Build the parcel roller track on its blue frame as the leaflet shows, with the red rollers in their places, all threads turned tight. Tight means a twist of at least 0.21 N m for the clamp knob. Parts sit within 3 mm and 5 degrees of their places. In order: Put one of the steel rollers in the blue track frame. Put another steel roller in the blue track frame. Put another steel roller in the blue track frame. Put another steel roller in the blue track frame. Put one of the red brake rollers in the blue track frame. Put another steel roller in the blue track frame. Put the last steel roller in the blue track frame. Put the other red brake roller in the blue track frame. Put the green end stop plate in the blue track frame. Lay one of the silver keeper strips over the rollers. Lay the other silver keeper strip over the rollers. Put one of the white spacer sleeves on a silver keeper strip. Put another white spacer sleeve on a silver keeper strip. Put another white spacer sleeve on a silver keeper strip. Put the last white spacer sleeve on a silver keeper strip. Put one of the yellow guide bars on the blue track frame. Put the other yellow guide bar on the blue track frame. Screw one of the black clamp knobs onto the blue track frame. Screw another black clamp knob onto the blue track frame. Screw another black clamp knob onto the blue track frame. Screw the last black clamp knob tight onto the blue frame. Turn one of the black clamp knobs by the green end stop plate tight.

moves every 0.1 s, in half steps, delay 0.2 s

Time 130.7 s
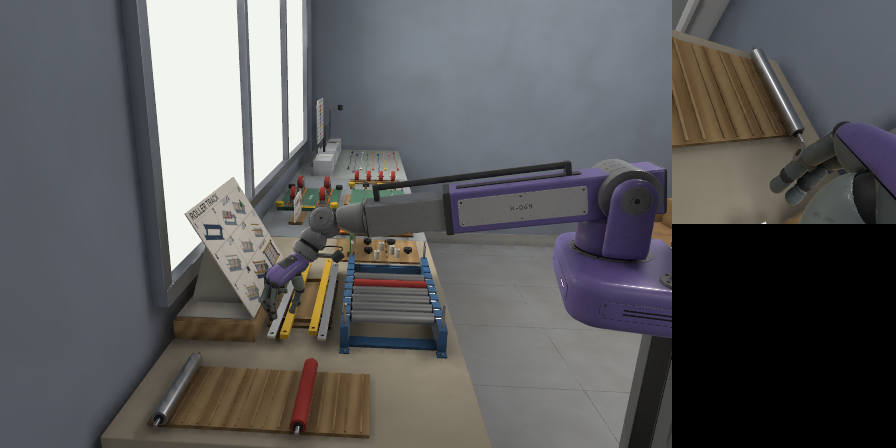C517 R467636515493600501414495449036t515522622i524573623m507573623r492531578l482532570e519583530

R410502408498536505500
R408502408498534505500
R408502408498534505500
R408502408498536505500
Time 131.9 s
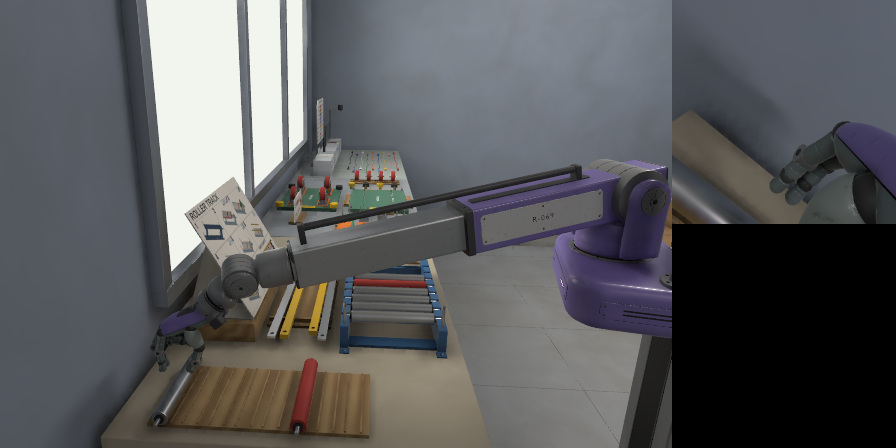C517 R421642470490599501401490507036t515522622i524573623m507573623r492531578l482532570e479590476

hold
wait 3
R503496503
hold
hold
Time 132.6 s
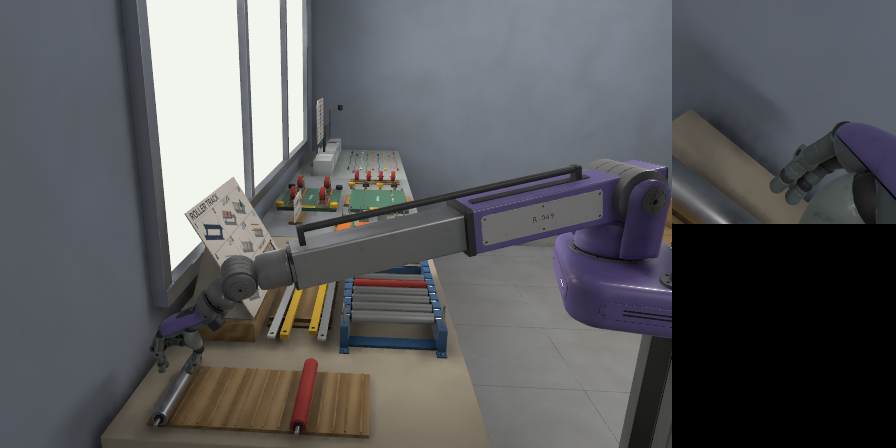C517 R421642470490599501401490508036t515522622i524573623m507573623r492531578l482532570e479591475

hold
R503510501
R503524503499500503500
R503538503
R503544501t500502500m500499500
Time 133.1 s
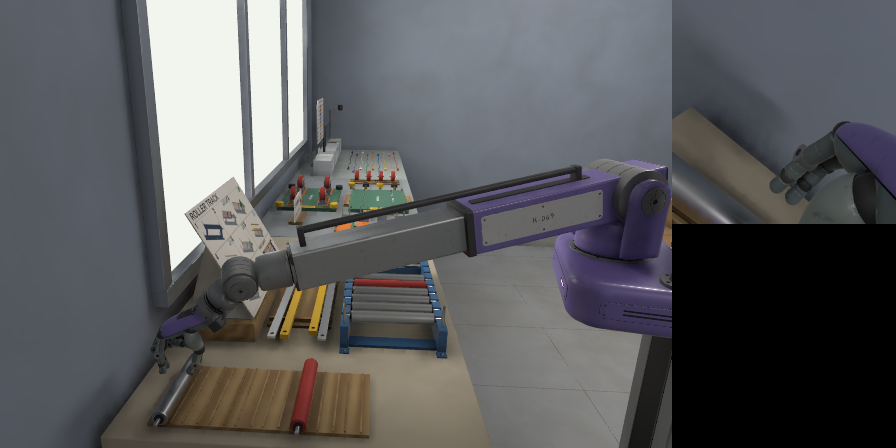C517 R422644470490599501401490508036t515522622i524573623m507573623r492531578l482532570e479591475

R503538501t500505500i500497500m500495500
R503524501t500508500i500493500m500492500
R503512501t500504500i500490500
Rt500499500i500497500m500496500
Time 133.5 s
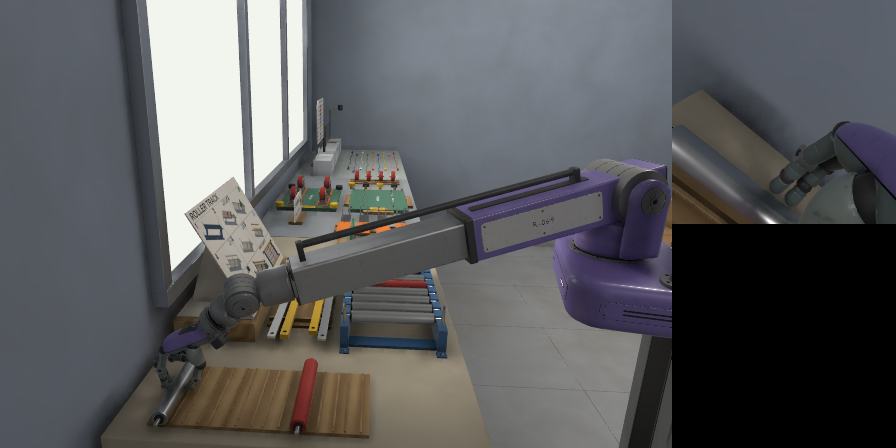C517 R422652470489599501401489508031t515525622i524571623m507570623r492531578l482532570e479599476

Rt501505499i499500500m500498500
Rt502515496i499497499m499494498r500499497l501500498
Rt503523492i498491498m499490496r500499496l502499496
R501486502t503525491i498489497m499488495r500499496
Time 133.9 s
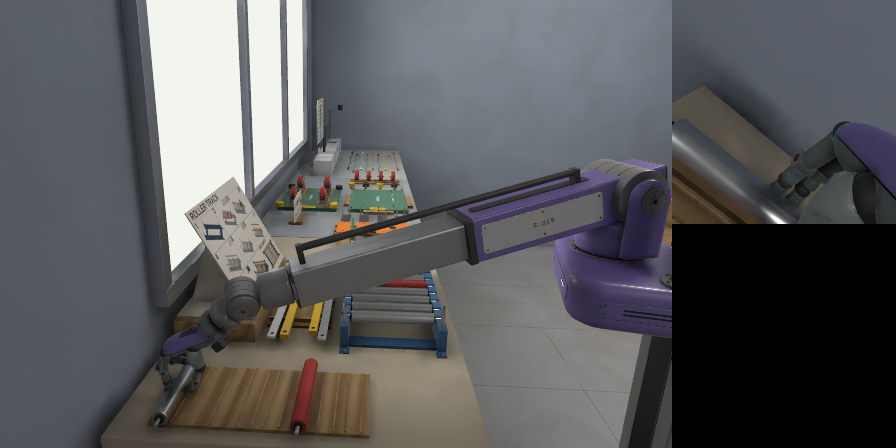C517 R422653470489599501401489508027t515525622i524568623m507567623r492531578l482532570e479600476

R501464502i499488497m500487495r500499496l502499496
R504430505i499488497r500499496l501499496
R512398510500496500500r500499496l501499496
R521378522500492500500r500499496l501499496
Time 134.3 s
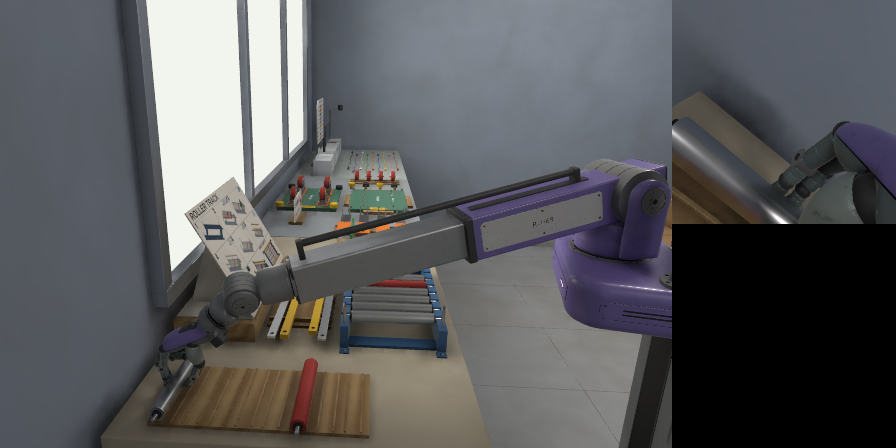C517 R422649470489599501401489508024t515528622i524567623m506566623r492530574l483531565e479598476

R532376535502488499500r500499496l501500497
R547394553501484497500r500499496
R565416570501478497500r500499496l500500498
R576444585503472497500
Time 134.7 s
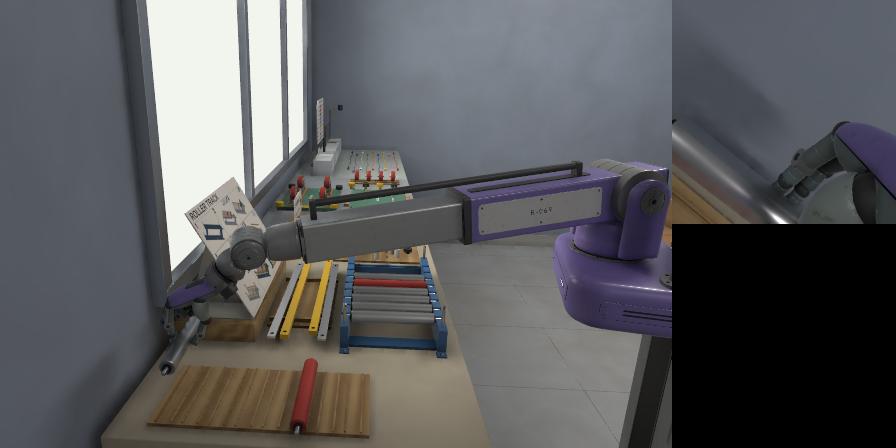C517 R426626475489599501401489502024t515528622i524567623m507566623r492529570l484530560e483579480

R584470594503468497500t502523492r500500496l500501499
R588494597503466497500
R590506599501466497500
R591512601501466497500
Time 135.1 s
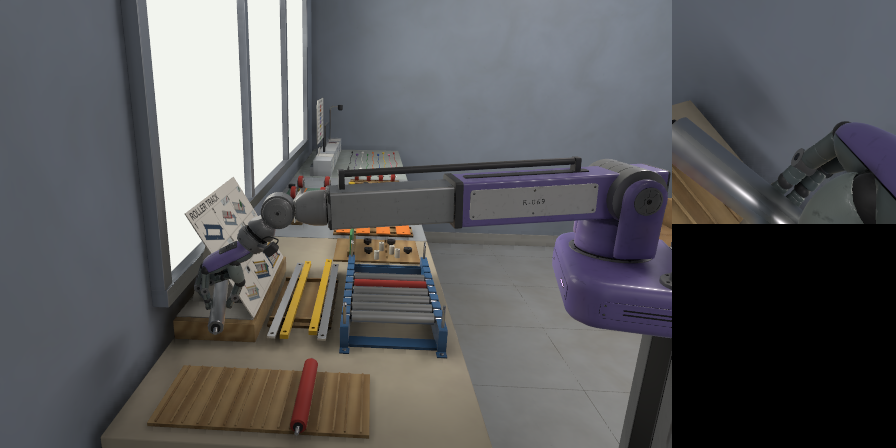C517 R442617492491600501402491482024t515528622i524567623m507566623r492528566l483530558e496568498

R591514601501466497500r500500497l500500499
R590516599503466497500
R590516599502466495500
R590514599502468495500
